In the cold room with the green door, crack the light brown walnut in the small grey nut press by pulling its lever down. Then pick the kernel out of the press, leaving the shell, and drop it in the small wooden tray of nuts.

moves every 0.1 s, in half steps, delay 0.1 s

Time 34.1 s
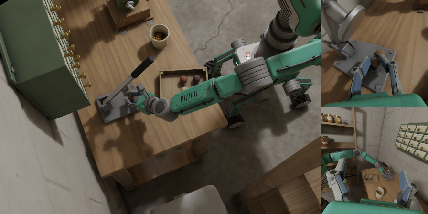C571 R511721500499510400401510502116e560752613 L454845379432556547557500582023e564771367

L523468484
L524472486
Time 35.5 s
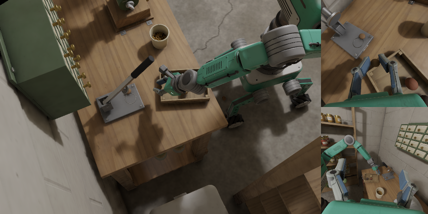C571 R511721500499510400401510502116e560752613 L487836388440578520532500595023e578732377

L553540529495474482500
L531560518497480485500
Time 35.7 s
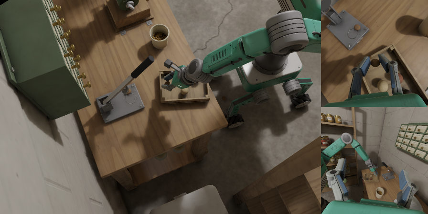C571 R511721500499510400401510502116e560752612 L492839392444582512522500598023e578730383

L517564508498490489500
L508548502499496496510
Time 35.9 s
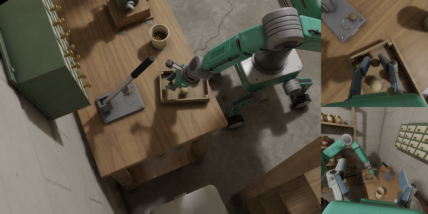C571 R511721500499510400401510502116e560752612 L494847393447584509518500598023e575734384

L506526498
L503506498
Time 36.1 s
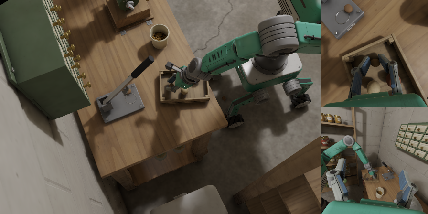C571 R511721500499510400401510502116e560752612 L494850393447585509517500599023e574737379

hold
hold
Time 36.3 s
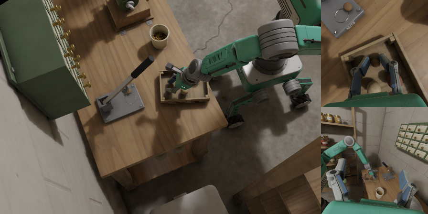C571 R511721499499510400401510502116e560752612 L494850393447585509517500599033e574737380

hold
hold
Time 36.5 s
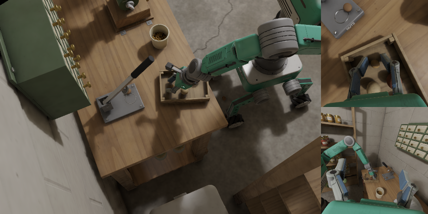C571 R511721500499510400401510502116e560752612 L494850393447585509517500599034e574737380

hold
L511472498
L519444497500500500540
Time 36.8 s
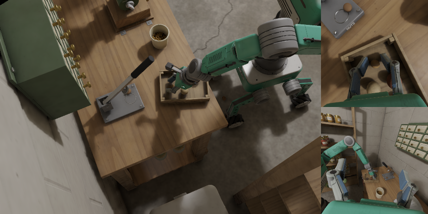C571 R511721500499510400401510502116e560752612 L494850393448585509517500599034e575735382

L531422496499500498540
L542416494499500496540
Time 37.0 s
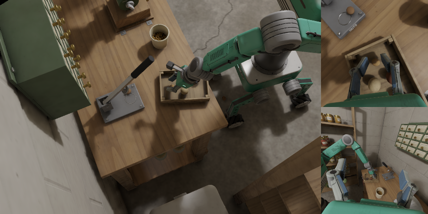C571 R511721499499510400401510502116e560752612 L496843392447585509517500599034e579728391

L552416492499500496540
L558424490499500496540
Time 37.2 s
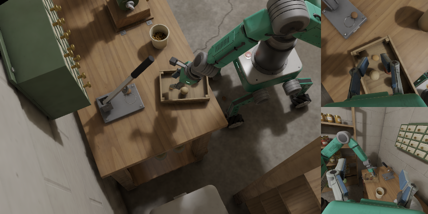C571 R511721500499510400401510502116e560752612 L499836392448585509517500598033e581724397

L556440487498500494540
L545454489498500494540e538474532
